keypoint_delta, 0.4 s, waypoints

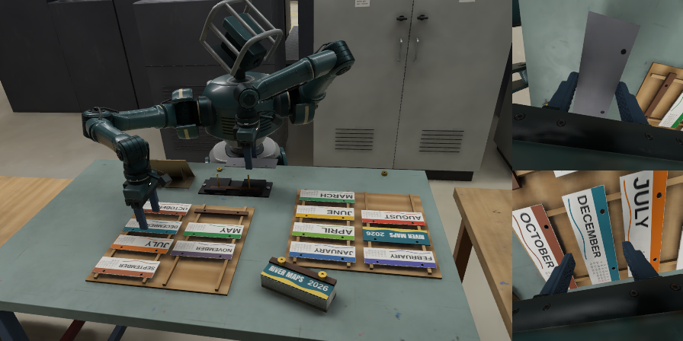R -342 644 872, 1 100 -1, -19 -1 -98, 70. L -58 594 1065, -1 100 -1, -20 -1 -98, 55. Base. Camera 696, -4 51 86, 100 7 0

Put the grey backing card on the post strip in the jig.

R500500500 L444514518501499507499499495 B500500500
